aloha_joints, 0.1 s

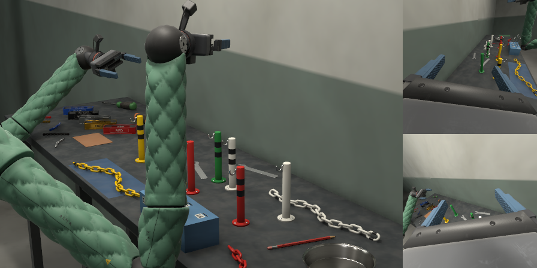R joints 17 53 45 131 -100 77 8, 544 -558 445, 95 30 -12, 30 -95 -2, 110. L joints 50 18 -16 86 106 -78 115, 897 91 255, 3 -100 -7, -96 -1 -29, 110. Torso joints 514. Camera -684 -1595 698, 73 62 -29, 64 -76 -2
[0.879, 0.321, -0.273, 1.493, 1.847, -1.360, 2.002, 1.00, 0.299, 0.931, 0.778, 2.290, -1.749, 1.350, 0.136, 1.00, 0.514]

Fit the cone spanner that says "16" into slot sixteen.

[0.879, 0.321, -0.273, 1.492, 1.847, -1.360, 2.002, 1.00, 0.278, 0.964, 0.765, 2.341, -1.898, 1.392, 0.337, 1.00, 0.514]
